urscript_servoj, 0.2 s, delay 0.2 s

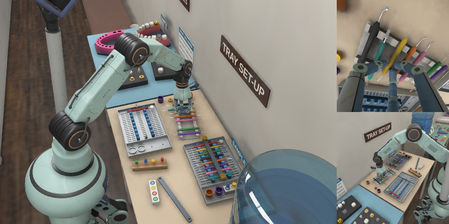R joints -33 41 87 -12 50 134, 456 290 38, 0 -10 -99, -5 -99 10, 15, tips 0 -23 146, 11 6 147, -10 6 146. Torso joints 272. Base. Camera 212 -934 1168, 10 73 -67, 99 -16 -2
servoj([-0.5844, 0.7146, 1.5101, -0.2128, 0.8672, 2.3454])
rq_move(228)
set_thumb([0.000, -0.023, 0.146])
set_index([0.011, 0.006, 0.147])
set_middle([-0.010, 0.006, 0.146])
set_torso([0.272])
set_base([0.000, 0.000, 0.0000])

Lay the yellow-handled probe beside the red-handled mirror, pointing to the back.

servoj([-0.5585, 0.6980, 1.4641, -0.1508, 0.8997, 2.2703])
set_index([0.010, 0.006, 0.146])
